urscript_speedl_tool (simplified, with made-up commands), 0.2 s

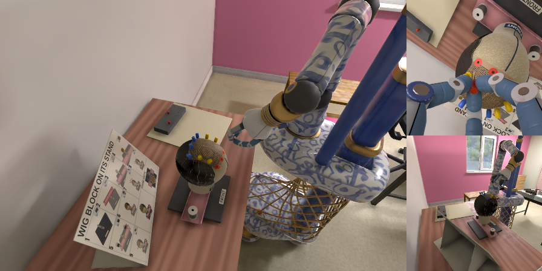R 110 498 482, -46 83 30, -29 18 -94, 5, tips 0 -11 145, 9 5 145, -9 5 146. Base. Camera 823, 2 71 70, 100 -2 0

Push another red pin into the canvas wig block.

speedl(in_tool([0.025, 0.176, -0.031, 0.05, -0.19, -0.02]), a=5)
rq_move(235)
set_thumb([0.000, 0.000, 0.000])
set_index([0.000, 0.000, 0.000])
set_middle([0.000, 0.000, 0.000])
set_base([0.000, 0.000, 0.00])
